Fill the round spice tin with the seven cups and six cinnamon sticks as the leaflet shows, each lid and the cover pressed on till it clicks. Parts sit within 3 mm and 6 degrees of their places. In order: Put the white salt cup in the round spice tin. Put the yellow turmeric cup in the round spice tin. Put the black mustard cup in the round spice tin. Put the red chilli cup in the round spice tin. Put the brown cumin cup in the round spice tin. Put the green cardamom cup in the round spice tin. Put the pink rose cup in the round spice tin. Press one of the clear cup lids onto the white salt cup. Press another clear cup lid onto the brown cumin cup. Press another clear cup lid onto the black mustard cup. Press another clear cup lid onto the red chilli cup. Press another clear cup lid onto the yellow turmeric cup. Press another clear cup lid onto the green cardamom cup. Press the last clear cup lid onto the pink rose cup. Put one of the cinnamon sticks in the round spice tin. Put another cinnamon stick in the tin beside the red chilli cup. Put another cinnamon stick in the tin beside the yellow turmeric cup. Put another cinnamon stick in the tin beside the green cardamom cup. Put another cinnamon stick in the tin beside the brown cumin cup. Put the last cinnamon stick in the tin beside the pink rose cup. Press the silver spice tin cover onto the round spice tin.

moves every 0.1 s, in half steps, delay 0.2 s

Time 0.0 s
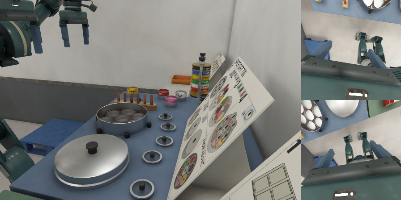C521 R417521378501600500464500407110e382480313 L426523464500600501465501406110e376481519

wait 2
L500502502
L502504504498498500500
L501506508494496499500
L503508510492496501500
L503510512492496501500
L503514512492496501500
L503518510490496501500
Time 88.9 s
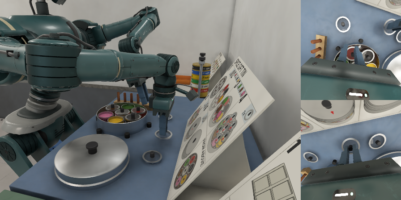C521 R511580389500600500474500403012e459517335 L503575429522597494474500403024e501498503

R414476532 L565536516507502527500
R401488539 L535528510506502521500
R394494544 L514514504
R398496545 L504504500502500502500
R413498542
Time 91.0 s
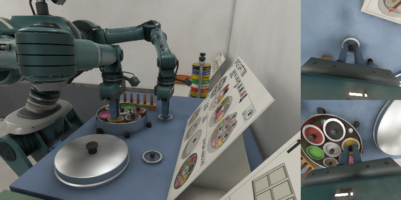C521 R471579407500600500474500403012e458514334 L518590434500600500474500404014e504510503

hold
R500510500
R500502500500500502510
R500500500500500502508
hold
hold
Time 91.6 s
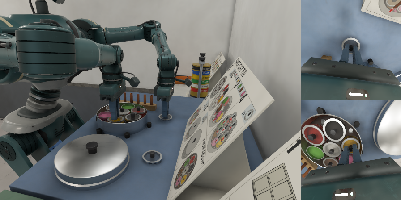C521 R471580407500600500474500403019e458513334 L518590434500600500474500404013e504510503

R500496500
R500486500 L500490500
R502474498 L498474500
R511468491 L492446501
R525470479 L479430504
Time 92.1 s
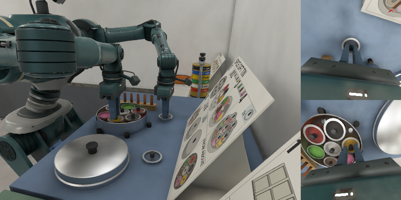C521 R471577407500600500474500403020e458512334 L518588433500600500474500404013e504509503

R549484457 L461436508
R569498440500500500507 L445450510e488462519
R579510429 L426472514
R579514423 L408488515
R576518416 L398496514
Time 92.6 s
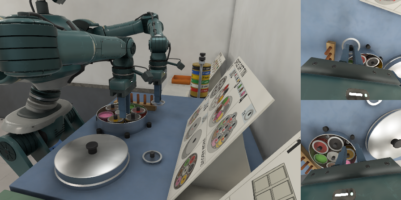C521 R485573394499600500474500403027e452512328 L506573435500600500474500404013e501500508

R569520411500500498500e478508479 L400496511e495480495
R557524412 L415498504
R542524416 L434500498
R525528442 L460510497
R514526469 L482516498
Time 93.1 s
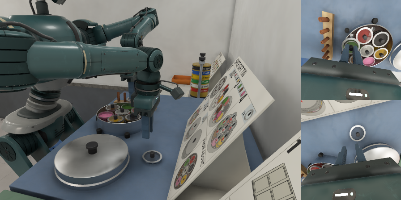C521 R502579371499600501474500403027e446515322 L482572437501600500474500404013e500496507

R505516489 L494512499
hold
hold
hold
R500516500 L500512500
R500530500 L500522500
